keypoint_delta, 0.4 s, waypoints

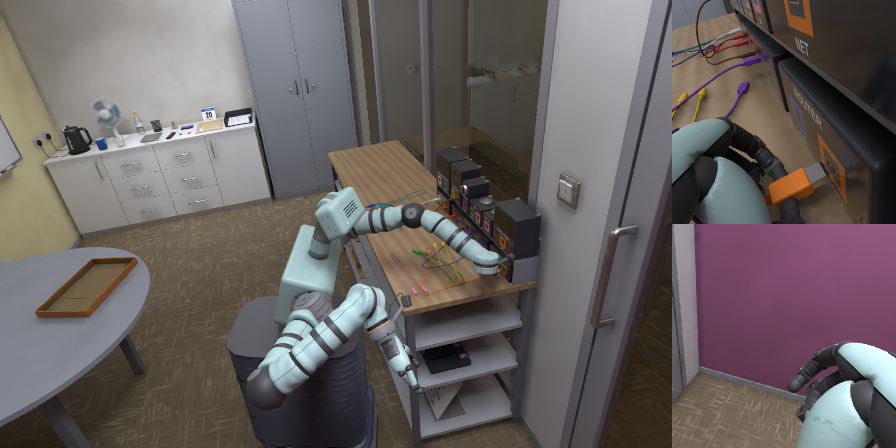R 83 771 641, 52 85 -1, -2 0 -100, 37, tips 12 5 95, 13 73 96, 5 37 62. L 452 993 1252, 50 86 12, 24 -1 -97, 3, tips 13 -27 90, 16 -49 92, 6 -38 52. Base. Camera 1013, -7 49 87, 99 13 0

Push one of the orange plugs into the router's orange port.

R500500500500500500500500500t500500500i500500500m500500500 L507500501500500506502500497t503484491i503515491m500499500
